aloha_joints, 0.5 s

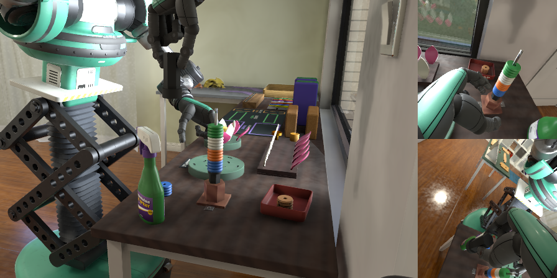R joints 134 28 -146 57 143 -115 -167, 522 -323 339, -1 -1 -100, -100 5 1, 10, tips 16 29 124, 16 63 125, 6 45 63, -10 43 56, -22 42 51. L joints 42 34 -72 120 -7 -57 123, 452 -77 134, 21 -75 -63, -96 -28 2, 56, tips 15 -12 125, 24 -82 126, 6 -83 126, -10 -40 66, -22 -39 59. Torso joints 185. Base. Camera 800 -821 370, -38 88 -28, 92 40 2
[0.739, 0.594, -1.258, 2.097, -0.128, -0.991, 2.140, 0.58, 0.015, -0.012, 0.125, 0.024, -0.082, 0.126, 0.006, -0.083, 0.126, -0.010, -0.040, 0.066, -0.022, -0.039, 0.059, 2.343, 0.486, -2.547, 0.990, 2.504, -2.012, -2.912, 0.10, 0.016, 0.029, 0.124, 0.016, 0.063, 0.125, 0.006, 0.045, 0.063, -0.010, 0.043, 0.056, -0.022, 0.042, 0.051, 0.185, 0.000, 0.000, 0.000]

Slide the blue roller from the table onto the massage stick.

[0.399, 0.415, -1.390, 2.008, -0.748, -1.303, 2.488, 0.58, 0.015, -0.011, 0.125, 0.024, -0.083, 0.126, 0.006, -0.083, 0.126, -0.010, -0.041, 0.065, -0.021, -0.039, 0.059, 2.343, 0.485, -2.547, 0.990, 2.504, -2.012, -2.912, 0.00, 0.016, 0.041, 0.121, 0.017, 0.053, 0.122, 0.006, 0.045, 0.063, -0.010, 0.044, 0.056, -0.021, 0.041, 0.051, 0.185, 0.000, 0.000, 0.000]
